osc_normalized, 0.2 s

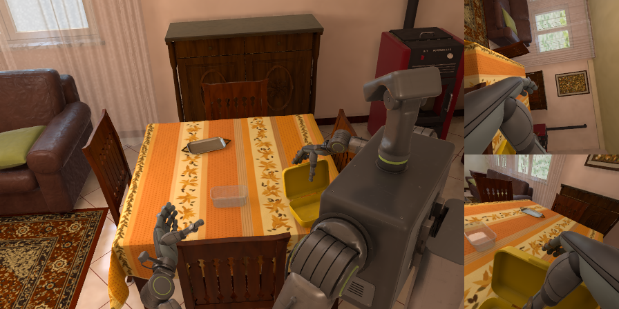R 554 -534 157, 21 29 -93, 87 -48 5, 114, tips 18 -14 146, 25 125 148, 5 125 149, -15 126 144, -34 124 122. L 559 184 429, -9 -92 39, -94 21 27, 114, tips 16 32 135, 25 -144 135, 5 -144 136, -15 -145 132, -33 -139 110. Camera -134 777 1214, 54 -64 -55, -79 -61 -5

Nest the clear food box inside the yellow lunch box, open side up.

[0.021, 0.001, 0.117, 0.000, 0.000, 0.000, -0.99, 0.000, 0.000, 0.000, 0.000, 0.000, 0.000, 0.000, 0.000, 0.000, 0.000, 0.000, 0.000, 0.000, 0.000, 0.000, 0.000, 0.000, 0.000, 0.000, 0.000, 0.000, -1.00, 0.000, 0.000, 0.000, 0.000, 0.000, 0.000, 0.000, 0.000, 0.000, 0.000, 0.000, 0.000, 0.000, 0.000, 0.000]
